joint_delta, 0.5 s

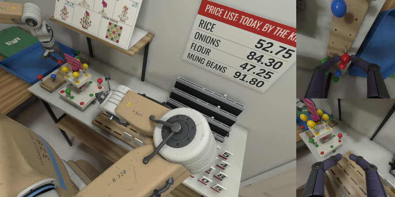R joints 124 22 -118 125 -26 -20 -135, 412 4 1071, 45 62 -64, 81 -59 0, 17, tips 0 -17 146, 0 17 146. L joints 118 53 -127 93 -71 2 68, 443 466 949, 19 14 -97, -52 85 2, 21, tips 0 19 146, 0 -19 146. Torso joints 507. Base. Camera 118 -365 1617, 55 32 -77, 62 -78 12

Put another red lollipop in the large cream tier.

R499500500500501500499501t500500500i500500500 L552542550697459511574485t500492497i500513496 B500500500
